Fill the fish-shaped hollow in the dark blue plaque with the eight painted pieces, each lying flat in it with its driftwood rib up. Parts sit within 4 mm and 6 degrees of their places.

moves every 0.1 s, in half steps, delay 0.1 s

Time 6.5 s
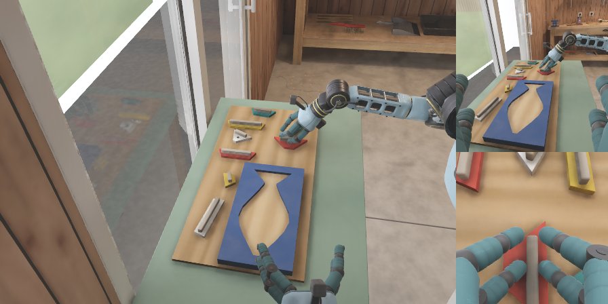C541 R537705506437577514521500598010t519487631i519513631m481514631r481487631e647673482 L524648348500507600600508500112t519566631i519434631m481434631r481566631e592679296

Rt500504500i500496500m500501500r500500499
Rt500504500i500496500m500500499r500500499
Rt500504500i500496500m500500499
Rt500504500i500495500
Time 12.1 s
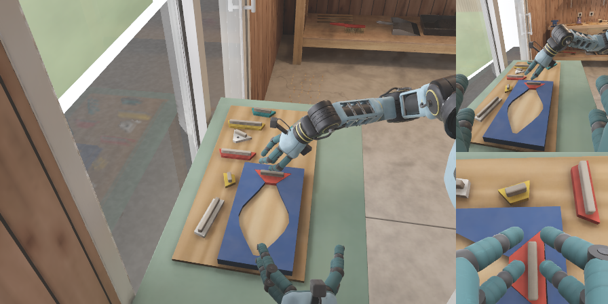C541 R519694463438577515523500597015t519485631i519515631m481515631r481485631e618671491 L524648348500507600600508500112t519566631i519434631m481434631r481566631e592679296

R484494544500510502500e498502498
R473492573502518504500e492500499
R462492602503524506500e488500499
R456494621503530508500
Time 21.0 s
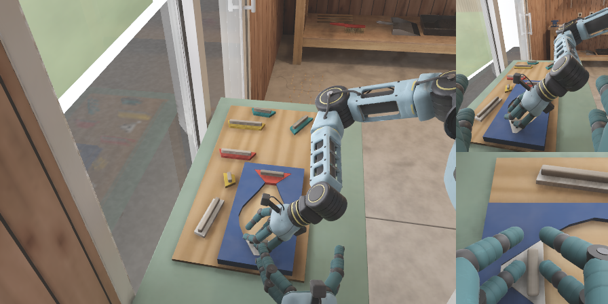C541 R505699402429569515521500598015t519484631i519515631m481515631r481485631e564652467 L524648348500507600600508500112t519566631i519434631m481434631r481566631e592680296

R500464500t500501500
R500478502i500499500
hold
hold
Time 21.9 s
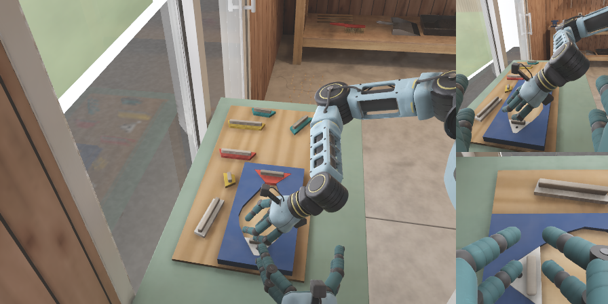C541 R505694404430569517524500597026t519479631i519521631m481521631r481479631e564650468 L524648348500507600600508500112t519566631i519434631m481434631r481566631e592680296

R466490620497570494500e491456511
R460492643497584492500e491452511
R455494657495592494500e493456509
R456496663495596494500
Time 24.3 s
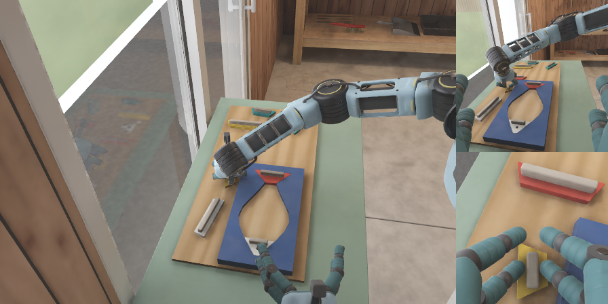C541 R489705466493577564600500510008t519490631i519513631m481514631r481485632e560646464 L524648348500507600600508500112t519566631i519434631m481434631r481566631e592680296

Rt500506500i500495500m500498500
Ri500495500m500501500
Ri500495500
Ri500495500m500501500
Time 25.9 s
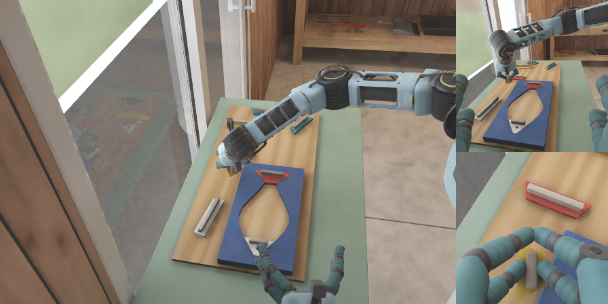C541 R493691464481576562596501529000t519496631i519508631m481512631r481488631e565640475 L524648348500507600600508500112t519566631i519434631m481434631r481566631e592680296

R565494469500422498500
R569498467500418498500t500502498
R569500465500416498500t500502499
R569502465500416498500
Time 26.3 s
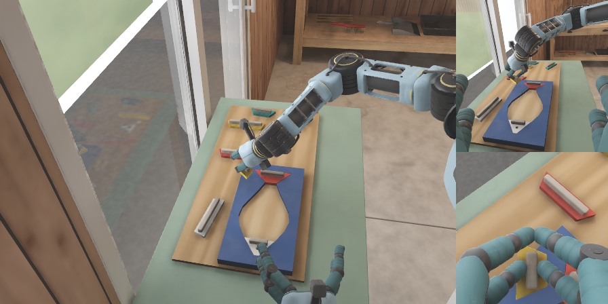C541 R503691459457576548574500567000t519496630i519508631m481512631r481488631e577638489 L524648348500507600600508500112t519566631i519434631m481434631r481566631e592680296

R569508465500418500500
R567514467500422500500
R561520468500428498500
R550522475498442498500
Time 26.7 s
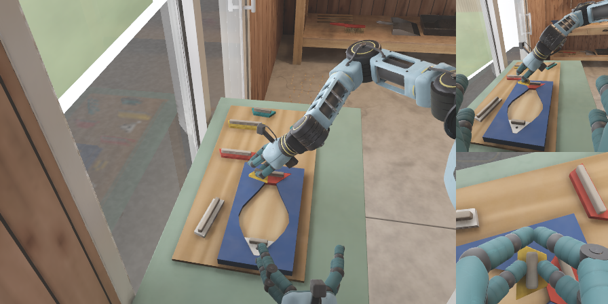C541 R512692454441576526540499592000t519495631i519508630m481512631r481488631e591636498 L524648348500507600600508500112t519566631i519434631m481434631r481566631e592679296

R534520482498458498500
R521516488498476500500
hold
Ri500497499
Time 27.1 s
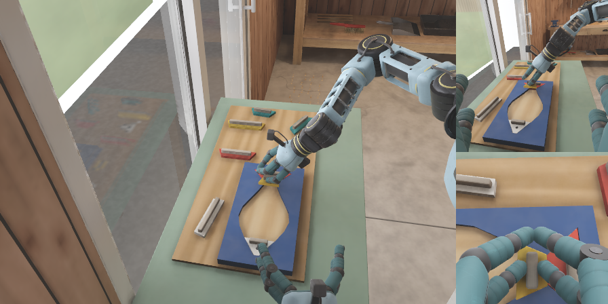C541 R516695451437576515523500597000t519495631i519508630m481512631r481488631e597635501 L524648348500507600600508500112t519566631i519434631m481434631r481566631e592679296

R502500500500498500500
hold
hold
hold
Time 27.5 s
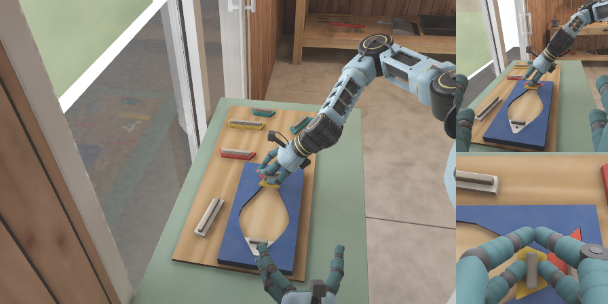C541 R516696451437577514522500598000t519496631i519509631m481512631r481488631e597635501 L524648348500507600600508500112t519566631i519434631m481434631r481566631e592679296

R502508500t500502499
R500516500
R500522500
R502524500
R502522500
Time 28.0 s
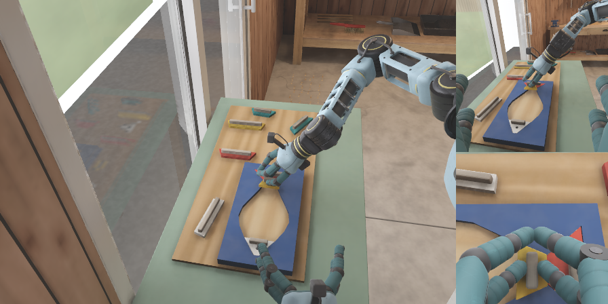C541 R516698451437577514522500598000t519495631i519509631m481512631r481488631e597635501 L524648348500507600600508500112t519566631i519434631m481434631r481566631e592679296

R502520500
R502518500
R502514502500498500500
R504510502
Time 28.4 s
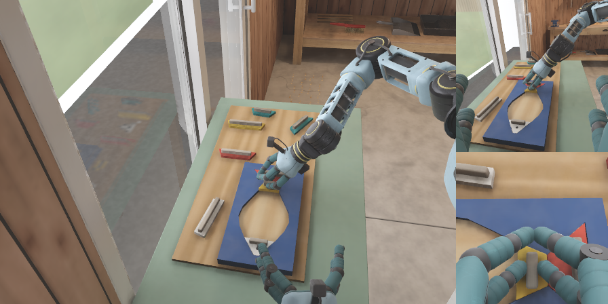C541 R516702451437577514522500598000t519495631i519509631m481512631r481488631e596636501 L524648348500507600600508500112t519566631i519434631m481434631r481566631e592679296

hold
hold
hold
hold
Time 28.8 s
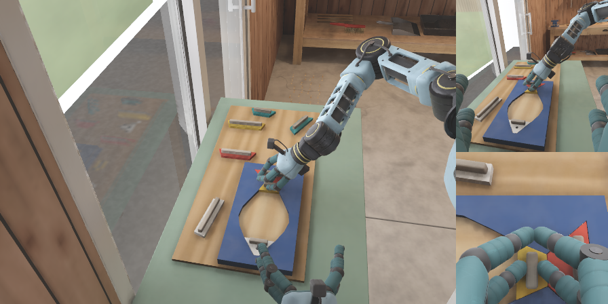C541 R516703452437577514521500598000t519495631i519509631m481512631r481488631e596636501 L524648348500507600600508500112t519566631i519434631m481434631r481566631e592679296

hold
R502498498t500501500i500498499m500496499
R502496498t500495500i500502499m500499499r500501499
Rt500490500i500507500m500502500r500498500
R502494500t500489500i500508500m500503500r500497500
R502482500i500506501
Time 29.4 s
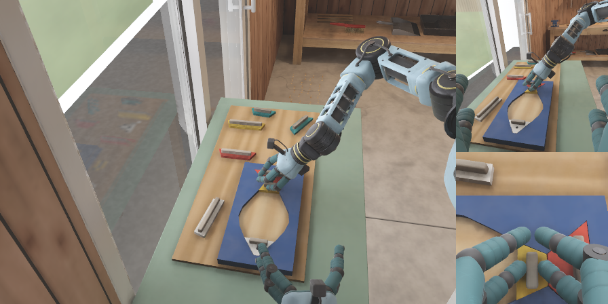C541 R516702451437577514521500598010t519487631i519513630m481514631r481486631e596636501 L524648348500507600600508500112t519566631i519434631m481434631r481566631e592679296

R502470500
R502456500
R500452500
R500464500t500501500i500499500
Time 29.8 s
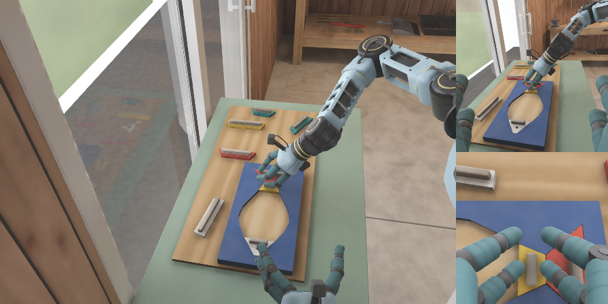C541 R516697452437577513521500598017t519484631i519516631m481515631r481485631e598635501 L524648348500507600600508500112t519566631i519434631m481434631r481566631e592679296

R502480498
hold
hold
hold
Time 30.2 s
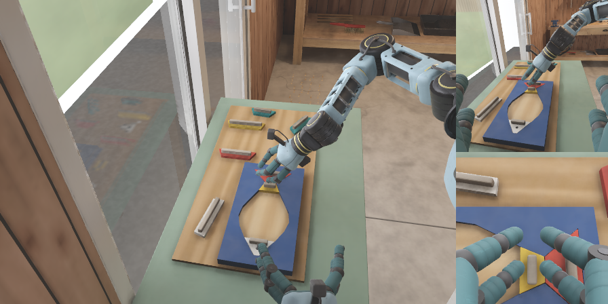C541 R516694451437577513521500598015t519485631i519515631m481515631r481485631e598634501 L524648348500507600600508500112t519566631i519434631m481434631r481566631e592679296

R503494508t500494500i500507500m500506500r500494500
R502490520500502498500t500491500i500509500m500509500r500491500
R501484552500502496500
R502480584499504494500
R502482616497504492500
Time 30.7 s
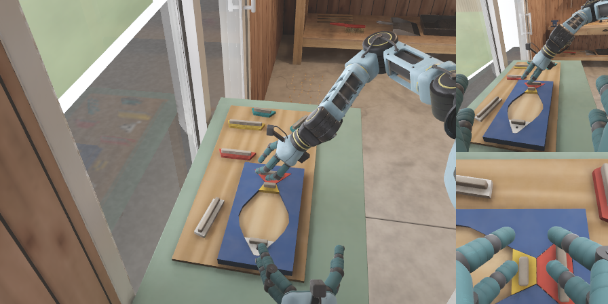C541 R516693458439578514522500598031t519476631i519523631m481523631r481477631e602632503 L523648348500507600600508500112t519566631i519434631m481434631r481566631e592679296

R504484638497506490500
R503490652497506490500
R502492659497506490500
R502496661499506490500e549486505
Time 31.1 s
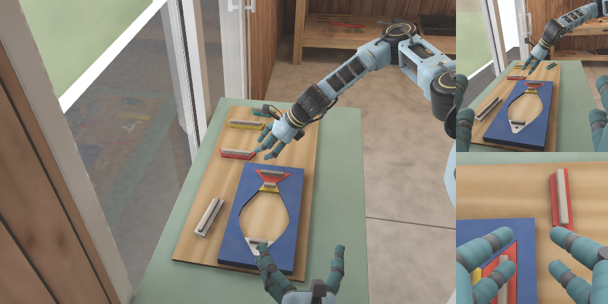C541 R517691481444581514525500597032t519476631i519524631m481524631r481476631e614628505 L524648348500507600600508500112t519566631i519434631m481434631r481566631e592679296

R502496661499506490500e535494505
R504496660499506490500e520500502
R504498660497506490500
R504498660497508490500
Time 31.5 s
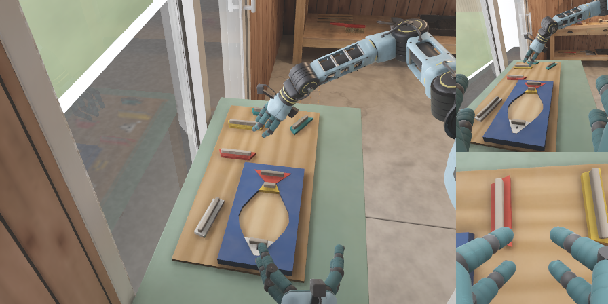C541 R517691506449585514527500596033t519476631i519524631m481524631r481476631e619627506 L524648348500507600600508500112t519566631i519434631m481434631r481566631e592679296

R504500658499508490500
R504506658499506490500
R503516654499506490500
R504528644499506492500
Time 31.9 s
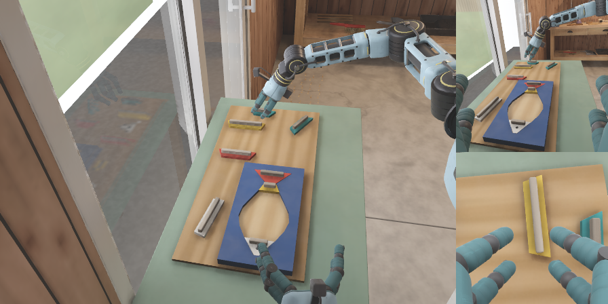C541 R517692532455588514531501595033t519476631i519524631m481524631r481476631e614628505 L524648348500507600600508500112t519566631i519434631m481434631r481566631e592679296

R504538624499506492500
R505538590501504494500
R504532556
R503520528
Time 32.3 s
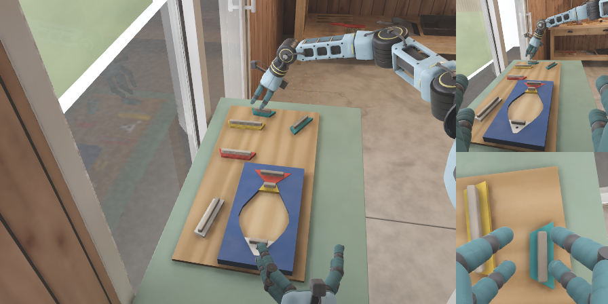C541 R517698549458590514533501594033t519476631i519524631m481524631r481476631e605631504 L523648348500507600600508500112t519566631i519434631m481434631r481566631e592679296

hold
hold
hold
hold
hold
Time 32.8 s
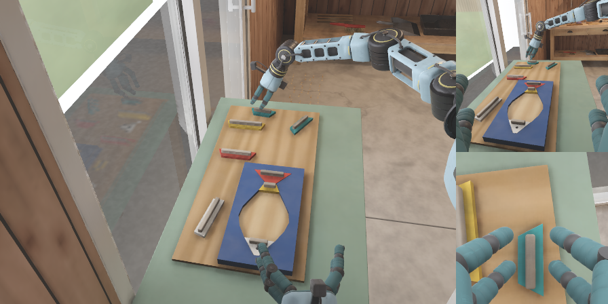C541 R517700551459590515533500594033t519476631i519524631m481524631r481476631e604632503 L524648348500507600600508500112t519566631i519434631m481434631r481566631e592679296

hold
R502498496
R501498494
hold
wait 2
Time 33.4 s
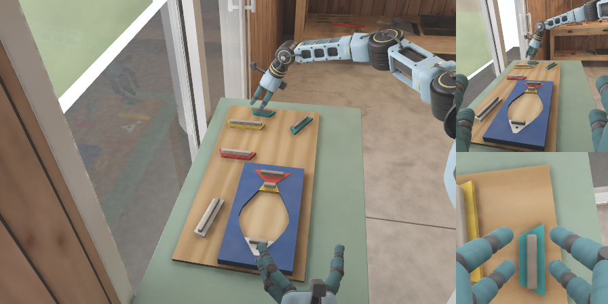C541 R517700550459590515533500594033t519476631i519524631m481524631r481476631e604632503 L524648348500507600600508500112t519566631i519434631m481434631r481566631e592679296

R502510500t500505500i500495500m500495500r500505500
R500522500
R500530500r500505500
R500530498t500505500i500495500m500495500r500505500
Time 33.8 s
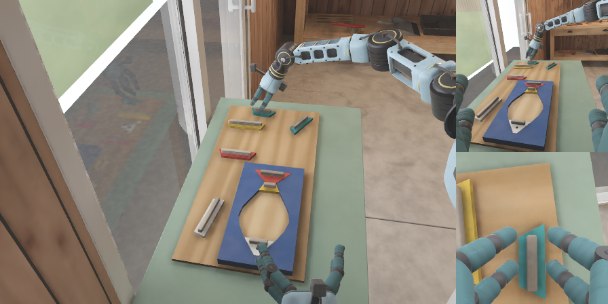C541 R517703550459590514533500594024t519480631i519520631m481520631r481480631e602633503 L524648348500507600600508500112t519566631i519434631m481434631r481566631e592679296

R500522498t500505500i500495500m500495500r500505500
R502514496i500495500r500505500
R502506498t500505500i500495500m500495500r500505500
Rt500505500i500495500m500495500r500505500
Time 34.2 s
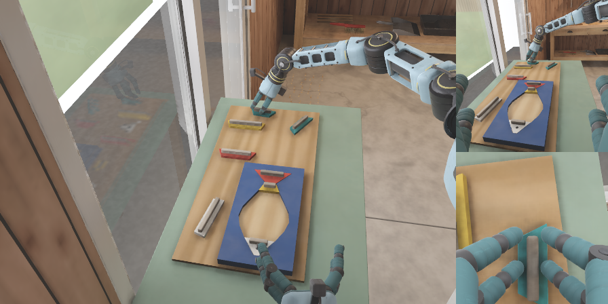C541 R517706550459590515533500594014t519485631i519515631m481515631r481485631e601634503 L524648348500507600600508500112t519566631i519434631m481434631r481566631e592679296

Ri500495500r500505500
Rt500505500i500495500m500495500r500505500
Rt500505500i500495500m500501500r500500499
Rt500505500i500495500m500500499r500499500
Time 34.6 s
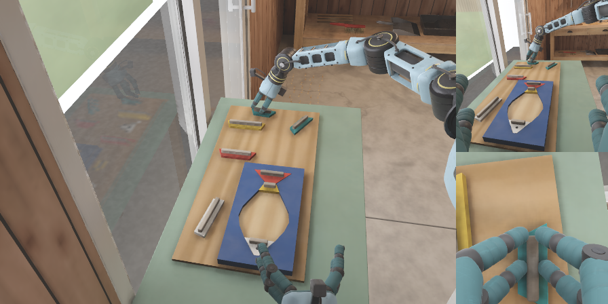C541 R517706550459590515533500594002t519491631i519509631m481513632r481488632e601634503 L524648348500507600600508500112t519566631i519434631m481434631r481566631e592679296

Rt500505500i500495500m500500499
Rt500501499i500498499m500495499r500504499
Rt500505497i500492495m500489496r500511496
Rt500501498i500496497m500493498r500506498
R502488498i500497498
R502472498
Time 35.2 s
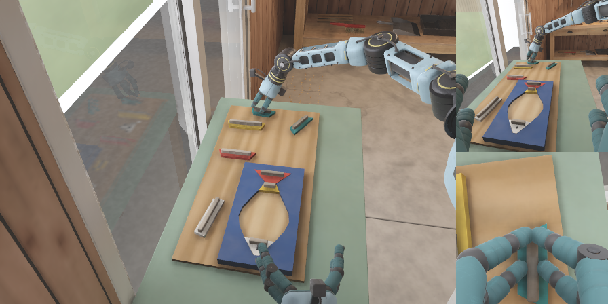C541 R517706550459590515533500594000t519494630i519507630m481512631r481488631e601634503 L524648348500507600600508500112t519566631i519434631m481434631r481566631e592679296

R502446498500502500500
R503420494500504500500
R502410482500514500500
R502416464500530500500
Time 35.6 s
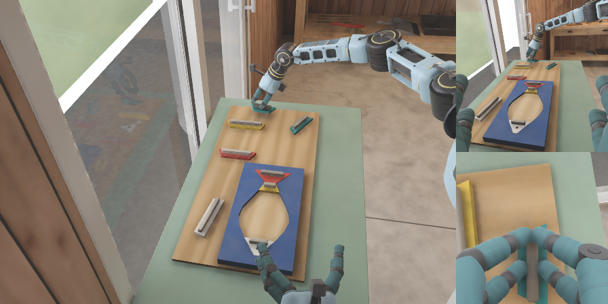C541 R517698550459590515534500594000t519493630i519507630m481512631r481488631e605631504 L524648348500507600600508500112t519566631i519434631m481434631r481566631e592679296

R502436440500550500500
R502462417500570500500
R502482401500584500500
R503492393500592500500
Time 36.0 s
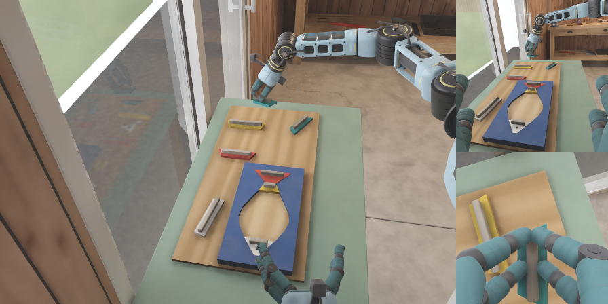C541 R517689541465590526558500581000t519493630i519507630m481512631r481488631e609629505 L524648348500507600600508500112t519566631i519434631m481434631r481566631e592679296

R503496387500594502500
R505498385500596502500
R506500383500596500500
R508500383500596500500e419512476
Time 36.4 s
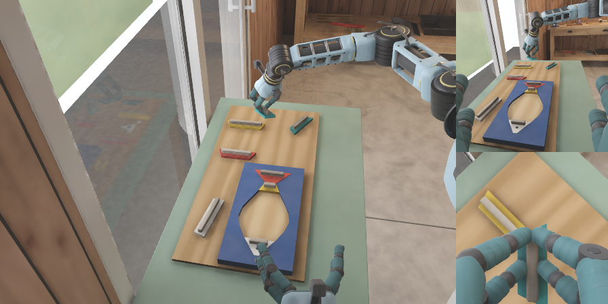C541 R518688524481590539591501542000t519493630i519507630m481512631r481488631e603630503 L524648348500507600600508500112t519566631i519434631m481434631r481566631e592679296

R508500381500596498500e410510469
R508500381500596498500
R508498379500598498500
R508498377500598498500
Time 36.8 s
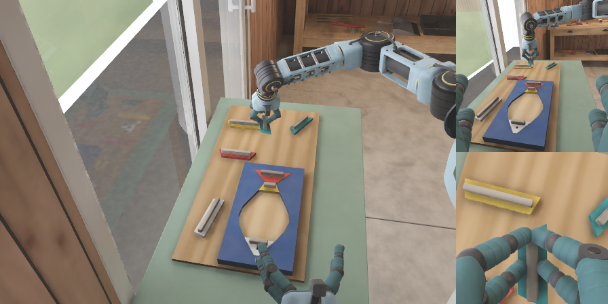C541 R519688506503590543600501491000t519493630i519507630m481512631r481488631e590632498 L524648348500507600600508500112t519566631i519434631m481434631r481566631e592680296

R508498375500598498500
R508500375500596498500
R507500373500596496500
R505500371498596496500e432502442
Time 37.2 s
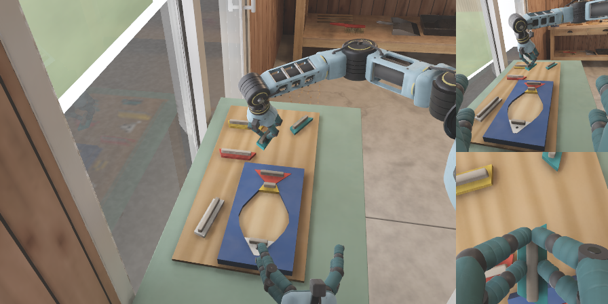C541 R520688487524590536581501442000t519493630i519507630m481512631r481488631e578634491 L523648348500507600600508500112t519566631i519434631m481434631r481566631e592680296

R505500371498596496500e440490446
R505500371498596498500e447476451
R503502371500596498500
R503510371498598500500
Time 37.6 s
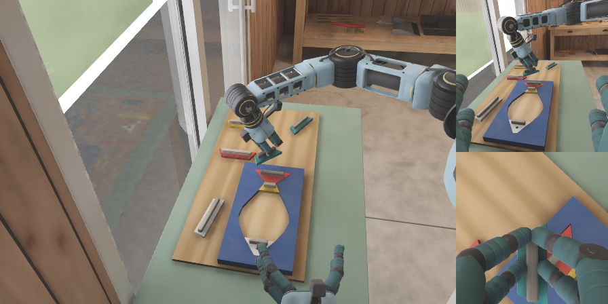C541 R521688467539590519542500409000t519493630i519507630m481512631r481488631e570632483 L523648348500507600600508500112t519566631i519434631m481434631r481566631e592680296

R502520377498594498500
R501534387498584498500
R501538409498568498500
R502536438498546500500
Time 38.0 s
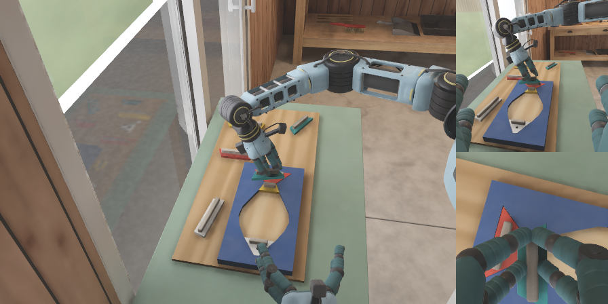C541 R521692448544590498494501400000t519493630i519507630m481512631r481488631e567635479 L524648348500507600600508500112t519566631i519434631m481434631r481566631e592680296

R502526462496528500500
hold
hold
hold
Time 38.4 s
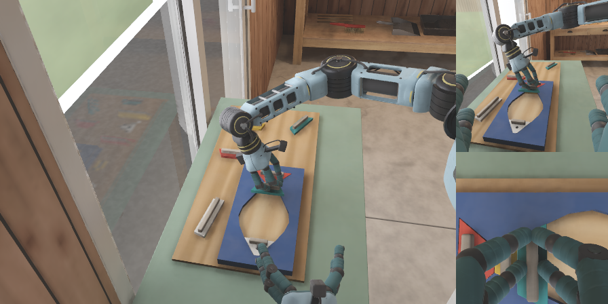C541 R521696441543590490478500402000t519493630i519507630m481512631r481488631e566637478 L524648348500507600600508500112t519566631i519434631m481434631r481566631e592680296

hold
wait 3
R502500502
hold
hold
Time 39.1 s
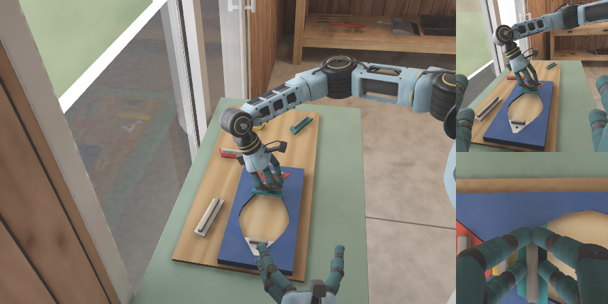C541 R521696441543590490478499403000t519493630i519507630m481512631r481488631e567637478 L524648348500507600600508500112t519566631i519434631m481434631r481566631e592680296

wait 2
R504506498
R504516498502500500500
R504522498
R502526500
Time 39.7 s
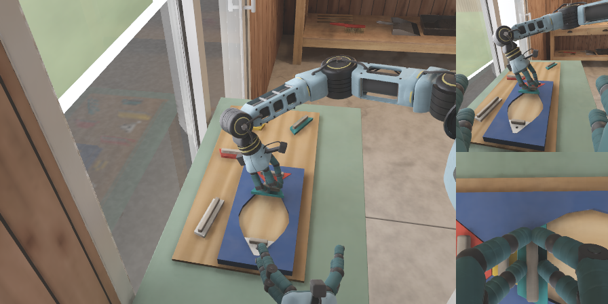C541 R521698441543590490478500403000t519493630i519507630m481512631r481488631e566637478 L524648348500507600600508500112t519566631i519434631m481434631r481566631e592680296

R502524500
R502520500
R502516502
R502514502
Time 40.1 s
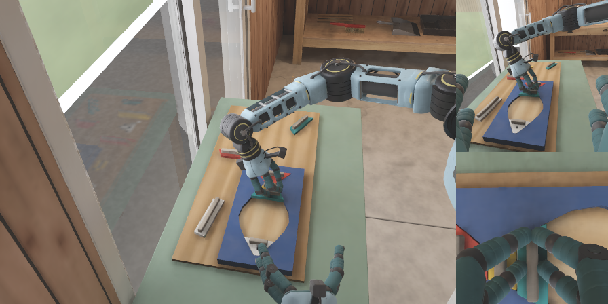C541 R521701441543590491478500402000t519493630i519507630m481512631r481488631e566639477 L524648348500507600600508500112t519566631i519434631m481434631r481566631e592680296

R504510502
hold
hold
R502500500
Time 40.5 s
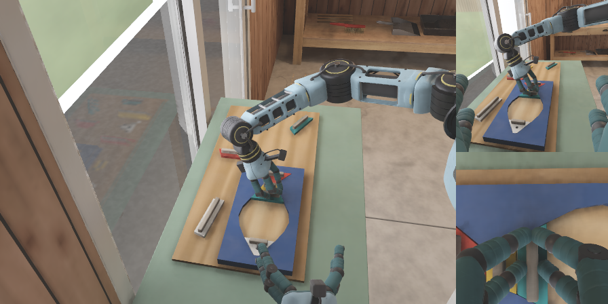C541 R521703442543590490478500403000t519493630i519507630m481512631r481488631e566639477 L524648348500507600600508500112t519566631i519434631m481434631r481566631e592680296

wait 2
Rt500501500i500498499m500495498
R502498500t500497500i500502500m500498499r500501499
Rt500493501i500507501m500502500r500498500
R502494500t500492501i500508501m500503500r500497500
R502482500i500507501r500497500
R502468500
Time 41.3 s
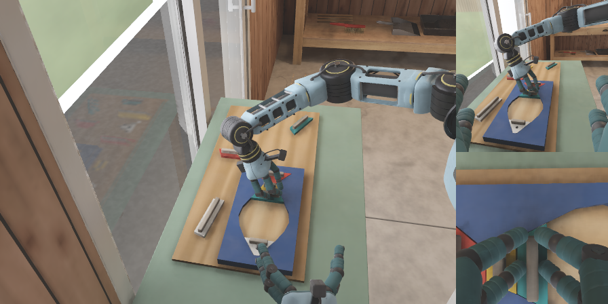C541 R521703442543590491478500403010t519486631i519512631m481514631r481486631e566639477 L523648348500507600600508500112t519566631i519434631m481434631r481566631e592680296

R504458500r500499500
R504454500
R504464500
R502478500
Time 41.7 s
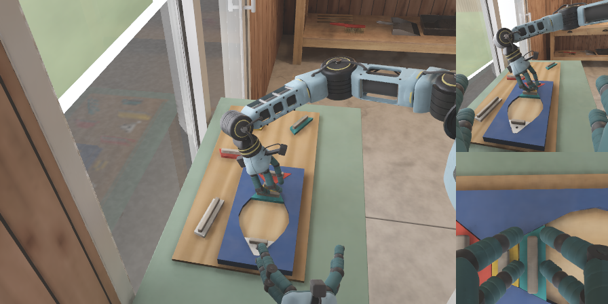C541 R521697442543590491478500403015t519485631i519515631m481515631r481485631e567637479 L524648348500507600600508500112t519566631i519434631m481434631r481566631e592680296

hold
hold
hold
hold
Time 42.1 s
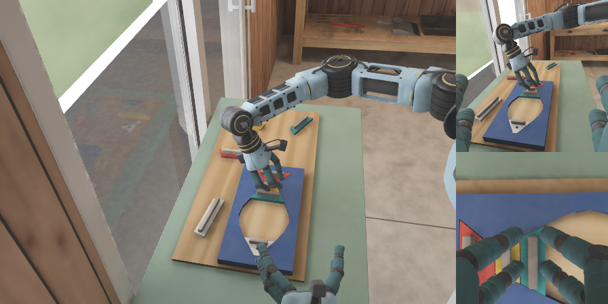C541 R521695442543590490478500403015t519485631i519515631m481515631r481485631e567636479 L524648348500507600600508500112t519566631i519434631m481434631r481566631e592680296

R505494508500496500500t500491500i500509500m500509500r500491500
R510490519500492498500
R521486552500482496500
R535482585499470492500
R546482620499458490500r500499500
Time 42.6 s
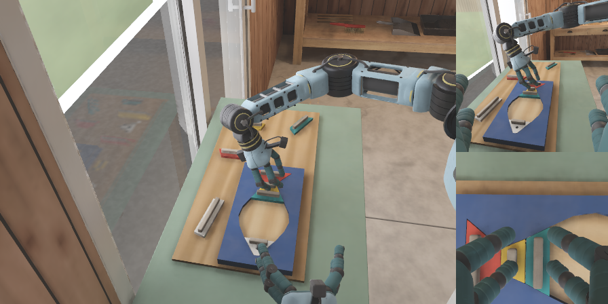C541 R522694446544589493483500401031t519476631i519523631m481523631r481477631e569635481 L523648348500507600600508500112t519566631i519434631m481434631r481566631e592680296

R555484643499450488500
R560490657501446488500
R562494661503444486500
R563496663505442485500
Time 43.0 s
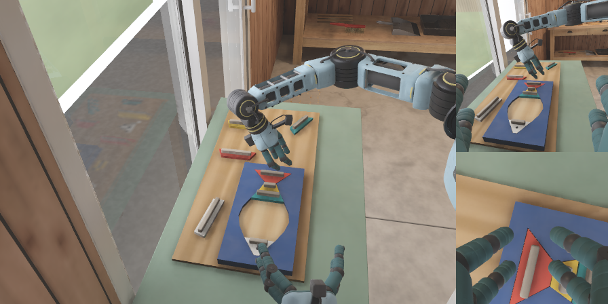C541 R531692469550587504509500400033t519476631i519524631m481524631r481476631e577634490 L524648348500507600600508500112t519566631i519434631m481434631r481566631e592680296

R563496663507442485500
R563496663507442487500
R562496661507442487500
R562504661509440487500
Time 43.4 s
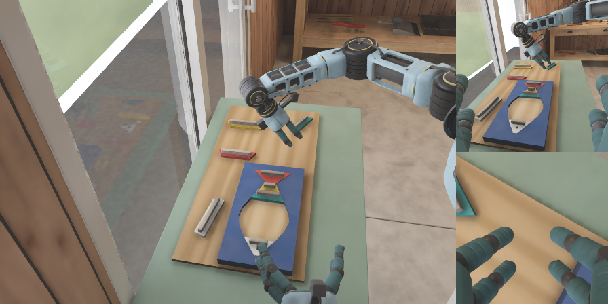C541 R540691495552583522539500408033t519476631i519524631m481524631r481476631e588632497 L524648348500507600600508500112t519566631i519434631m481434631r481566631e592680296

R560514657509442489500
R557526645511446489500
R549534628509452491500
R537534593507464493500
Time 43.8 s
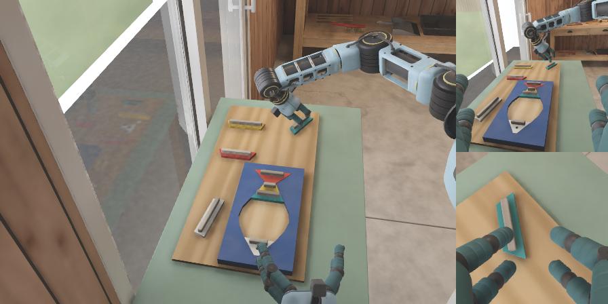C541 R549694520547579540565499424033t519476631i519524631m481524631r481476631e598632502 L524648348500507600600508500112t519566631i519434631m481434631r481566631e592680296

R524530560506476497500
R513520529
hold
hold
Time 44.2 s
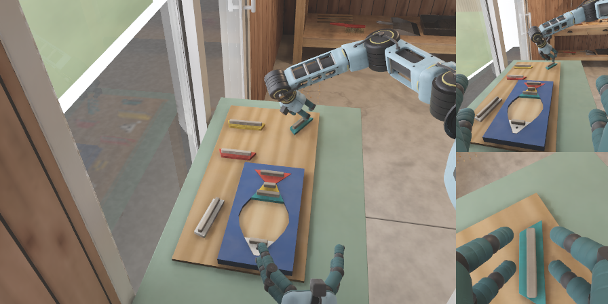C541 R553699530543577547574500433033t519476631i519524631m481524631r481476631e601632503 L524648348500507600600508500112t519566631i519434631m481434631r481566631e592680296

hold
hold
R506510501t500506500i500495500m500495500r500505500
R511522505
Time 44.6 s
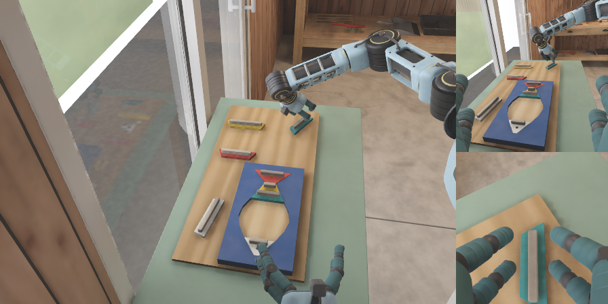C541 R553699530543577548574500433031t519477631i519524631m481524631r481477631e602632503 L524648348500507600600508500112t519566631i519434631m481434631r481566631e592680296

R511532505i500495500r500505500
R511532505t500506500i500495500m500495500r500505500
R506524501t500506500i500495500m500495500r500505500
R504514500t500506500i500495500m500495500r500505500
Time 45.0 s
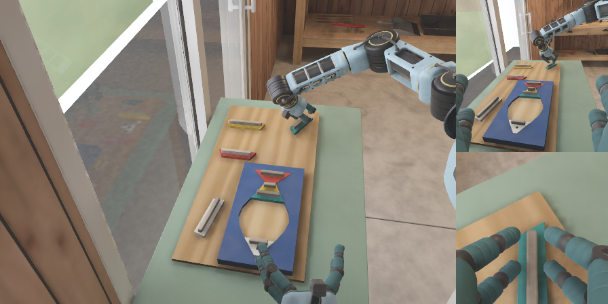C541 R554704531543577548574500433017t519484631i519518631m481518631r481483631e601633503 L524648348500507600600508500112t519566631i519434631m481434631r481566631e592680296

Rt500506500i500495500m500495500r500505500
Rt500506500i500495500m500495500r500505500
Rt500506500i500495500m500495500r500505500
Rt500506500i500495500m500495500r500505500
